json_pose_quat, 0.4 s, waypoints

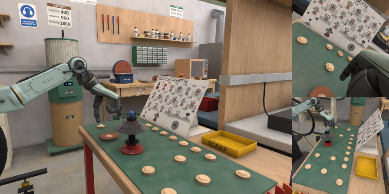R 522 202 100, 2 -1 -100, 100 9 1, 46, tips 20 9 149, 20 97 150, 8 52 90, -13 48 80. Base. Camera 456 -625 340, 27 95 -18, 96 -28 0
{"arm": {"position": [0.522, 0.202, 0.100], "rotation": [0.008, 0.674, 0.739, 0.003], "gripper": 0.046, "thumb": [0.020, 0.009, 0.149], "index": [0.020, 0.097, 0.150], "middle": [0.008, 0.052, 0.090], "ring": [-0.013, 0.048, 0.080]}, "base": [0.000, 0.000, 0.000]}

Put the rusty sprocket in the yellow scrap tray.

{"arm": {"position": [0.520, 0.203, 0.050], "rotation": [-0.001, 0.672, 0.741, 0.002], "gripper": 0.038, "thumb": [0.020, 0.014, 0.149], "index": [0.020, 0.098, 0.150], "middle": [0.007, 0.052, 0.090], "ring": [-0.014, 0.048, 0.080]}}
